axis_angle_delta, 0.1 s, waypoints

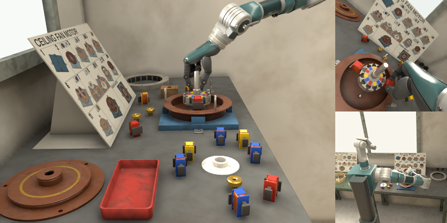R 548 -299 78, 4 0 -100, 100 -5 4, 4, tips 15 34 124, 16 61 125, 7 45 63, -10 42 56, -22 42 51. Base. Camera 599 619 332, 4 -94 -34, -100 -3 -4

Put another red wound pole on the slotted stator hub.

position: 0.0 0.0 0.1; rotation: -0.44 -0.90 -0.07 0.6; gripper: 0.7; thumb: 0.0 -0.2 0.0; index: 0.0 0.3 0.0; middle: 0.0 -0.1 0.0; ring: 0.0 0.0 0.0; little: 0.1 -0.1 0.0
